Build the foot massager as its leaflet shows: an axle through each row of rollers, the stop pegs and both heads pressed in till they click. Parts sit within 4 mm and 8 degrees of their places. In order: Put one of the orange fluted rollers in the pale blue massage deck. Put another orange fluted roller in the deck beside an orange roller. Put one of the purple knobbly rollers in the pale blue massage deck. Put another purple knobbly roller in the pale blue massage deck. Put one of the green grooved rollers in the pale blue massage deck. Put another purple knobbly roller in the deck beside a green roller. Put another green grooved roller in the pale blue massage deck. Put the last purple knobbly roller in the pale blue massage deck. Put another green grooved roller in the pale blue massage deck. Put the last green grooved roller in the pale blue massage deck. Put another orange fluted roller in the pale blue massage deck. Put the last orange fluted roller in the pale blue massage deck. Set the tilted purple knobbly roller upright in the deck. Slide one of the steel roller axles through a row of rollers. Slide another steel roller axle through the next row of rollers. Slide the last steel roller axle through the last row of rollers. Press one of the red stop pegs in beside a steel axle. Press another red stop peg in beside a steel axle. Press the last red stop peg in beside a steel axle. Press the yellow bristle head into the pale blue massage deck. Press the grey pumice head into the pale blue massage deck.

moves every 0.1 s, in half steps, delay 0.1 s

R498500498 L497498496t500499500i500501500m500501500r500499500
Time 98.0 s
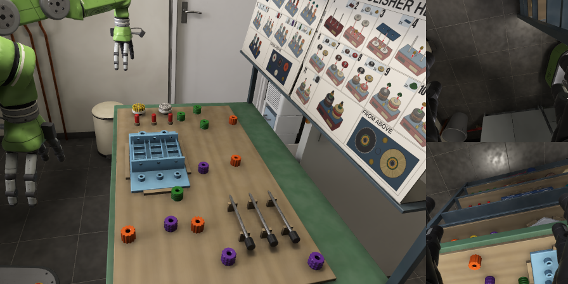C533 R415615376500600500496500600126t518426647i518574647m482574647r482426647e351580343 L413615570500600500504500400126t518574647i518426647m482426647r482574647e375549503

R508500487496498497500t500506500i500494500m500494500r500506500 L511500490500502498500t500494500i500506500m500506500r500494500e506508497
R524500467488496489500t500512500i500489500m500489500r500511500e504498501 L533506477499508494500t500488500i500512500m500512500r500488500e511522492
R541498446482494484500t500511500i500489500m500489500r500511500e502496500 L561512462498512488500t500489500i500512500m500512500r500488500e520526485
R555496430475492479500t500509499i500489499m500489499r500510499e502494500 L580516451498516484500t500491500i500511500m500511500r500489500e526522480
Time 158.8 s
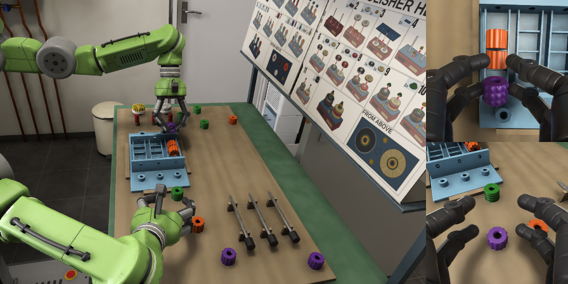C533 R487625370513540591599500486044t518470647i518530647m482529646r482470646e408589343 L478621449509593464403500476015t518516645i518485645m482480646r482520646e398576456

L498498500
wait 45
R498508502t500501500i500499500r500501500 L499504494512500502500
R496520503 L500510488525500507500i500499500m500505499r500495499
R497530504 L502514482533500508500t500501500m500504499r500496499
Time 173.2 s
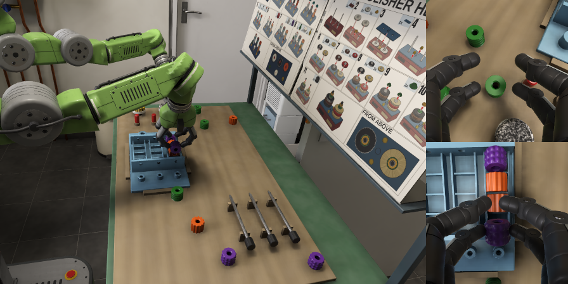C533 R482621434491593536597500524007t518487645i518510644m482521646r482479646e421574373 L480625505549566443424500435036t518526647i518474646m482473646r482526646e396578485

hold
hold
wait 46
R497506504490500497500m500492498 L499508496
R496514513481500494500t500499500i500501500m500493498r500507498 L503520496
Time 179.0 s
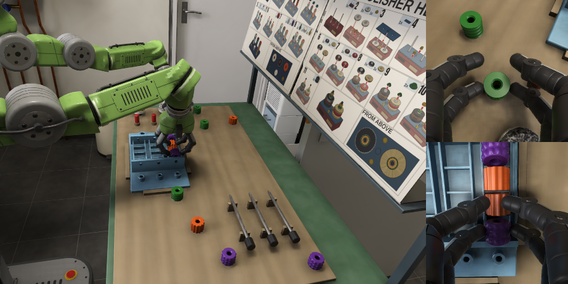C533 R482629434492595529597500525011t518486645i518512645m482522647r482479646e421576375 L482635504548567443424500435022t518518647i518480647m482478647r482522647e397581485

R499506496 Lm500504498r500496498
Lt500495499i500505499m500507498r500493498
Lt500496499
hold
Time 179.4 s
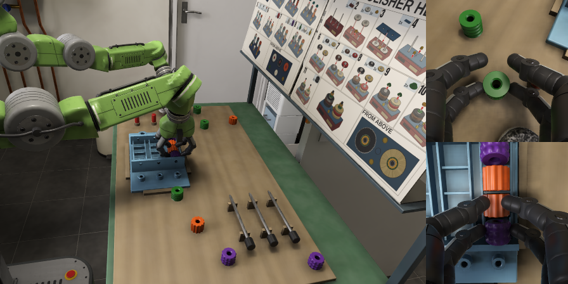C533 R482631434492594533597500525011t518486645i518512645m482522647r482479647e421578374 L482635504548567443424500435016t518516646i518484646m482478647r482521646e397581485

hold
hold
hold
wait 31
Rt500499500i500501500 L500478498507500507500t500499500i500502499m500509498r500492498
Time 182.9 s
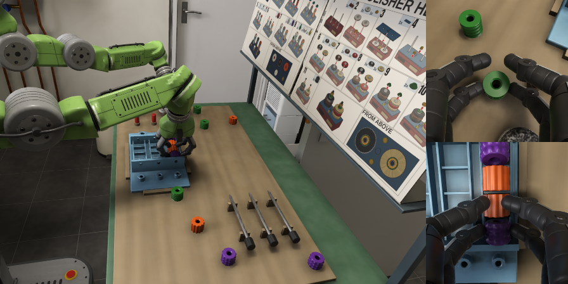C533 R482631434492594533597500525011t518486645i518512645m482522647r482479647e421578374 L482635504548567443424500435013t518514645i518486645m482478647r482521646e397581485

Rt500495501i500505501m500498499r500501499 L501456494514498514500t500498500i500503499m500510498r500491498
Rt500490502i500511502m500502500r500497500 L508444481523498519500m500510497
Rt500489501i500513501m500504500r500495500 L511450462527498523500t500499499i500502499r500490497
R497496496m500504500r500495500 L521464443530498526500
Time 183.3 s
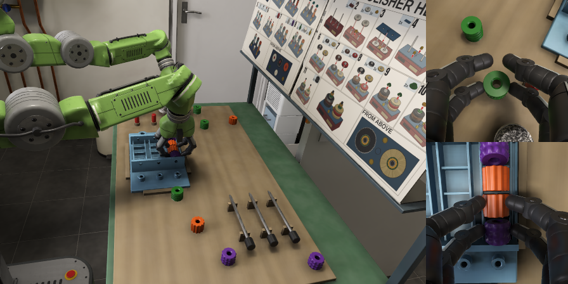C533 R482631434492594533597500525028t518477647i518521647m482524647r482477647e421578374 L483627501540579454425500434008t518513645i518488644m482479647r482521647e398577480

R497492496502500500500 L526482426530498528500
R497470496506504501500t500499500i500502500 L531494417530498526500
R503448492512508500500 L533496417530498526500
R513446462520512499500 L531498417528498527500
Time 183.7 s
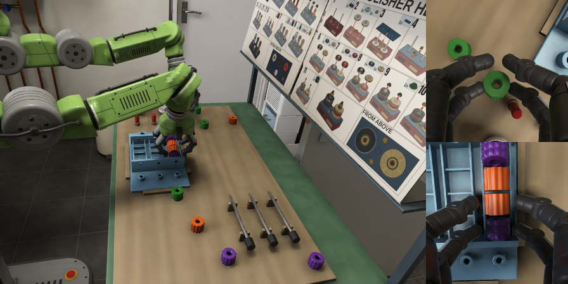C533 R483625434493593537598499522037t518474646i518526646m482527647r482473647e420576373 L489625486524593473426499433008t518513644i518489644m482479647r482521647e404574469

R527458428526516501500t500497500i500504500m500503500r500497500 L528502420528498527500
R538478404528516500500 L523520432530496526500
R543494395528516500500t500497500m500503500r500497500 L519534449529496524500
R544506393526516501500 L510546470525498521500
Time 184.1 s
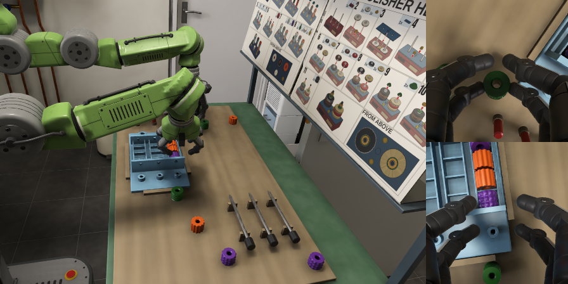C533 R488619420497585552599496512042t518471646i518529646m482529647r482471647e418577365 L493628474508599490428499431008t518513644i518489644m482479647r482521647e412570462

R545508395524516501500 L503546490518500516500
R543508397524514499500 L498534500511500509500
R541506398524514499500 L496516503502498502500
R541504398524516499500e522512457 L498502498490500489500e498502502
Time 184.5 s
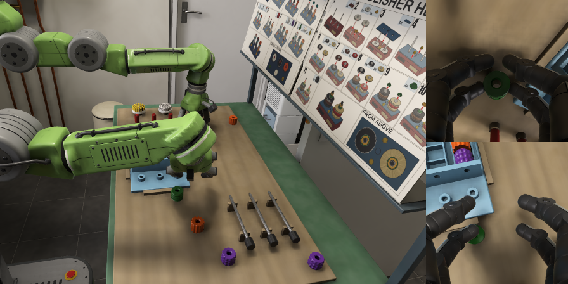C533 R499621396504573568600495499044t518470646i518530646m482530647r482470647e419580353 L494636472498600502428500430008t518513644i518489644m482479647r482521647e419570458

R541506398522516499500e528510456 L497500496479500479500
R543506397524516499500e534506453 L500500498472500473500
R543506397524516499500 L500500498470500472500
R543506397524516499500 L500502500470500472500
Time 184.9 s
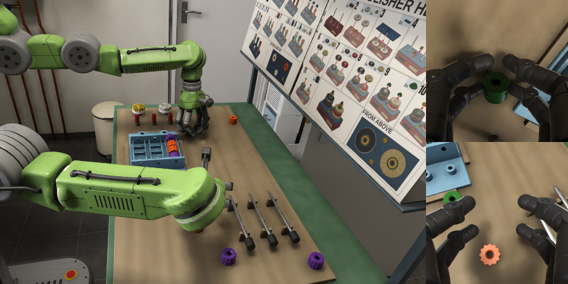C533 R508622375513560579599496487044t518470646i518530646m482530647r482470647e425581343 L495636471514598486428500430008t518513644i518489644m482479646r482520646e411574461

R543506397522516499500 L498502498470500474500
R541506400522516499500 L498502500472500473500
R538506408522514499500 L498504500472500473500
R529512430518512500500 L496502501481500482500
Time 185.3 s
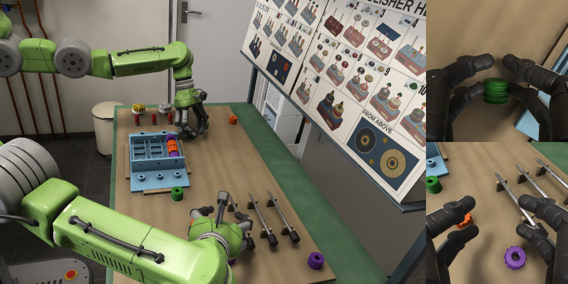C533 R517623357520548585598498478044t518470646i518530646m482530647r482470647e432579334 L496636470529591470428500430008t518513644i518489644m482479646r482520646e405578463

R518514455512510498500 L496498501491502491500
R508512483 L498476500498508498500
L498450500502514502500
R498498502 L489420493504520501500
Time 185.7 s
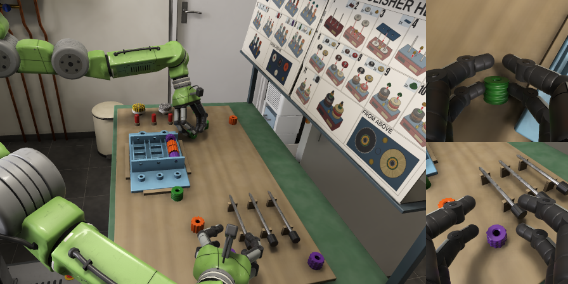C533 R521625349525541588596500473044t518470646i518530646m482530647r482470647e438578326 L496631469532588464425500434008t518513644i518489644m482479646r482520646e403578465

L475410481504526503500
L451428462504530503500
L430454445506530503500
L415476435505528505500
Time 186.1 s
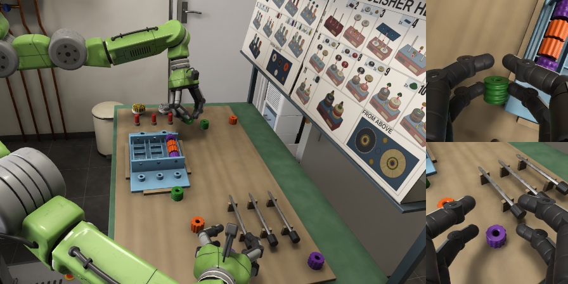C533 R520625349525541588596500473044t518470646i518530646m482530647r482470647e438578326 L487617463524590463414502449008t518513644i518489644m482479646r482520646e399572462

L412482431505528505500
L414488431505528505500
L419498434505530505500
L442522455505526505500
